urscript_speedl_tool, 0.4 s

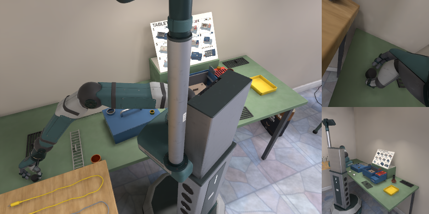R -646 934 512, -2 98 -17, -100 -1 10, 46, tips 15 17 124, 24 78 125, 6 78 125. Base. Camera 960, -2 69 72, 100 3 0

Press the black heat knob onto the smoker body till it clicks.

speedl(in_tool([-0.001, 0.000, 0.009, 0.00, 0.00, 0.00]), a=5)
rq_move(133)
set_thumb([0.000, 0.000, 0.000])
set_index([0.000, 0.000, 0.000])
set_middle([0.000, 0.000, 0.000])
set_base([0.000, 0.000, 0.000])
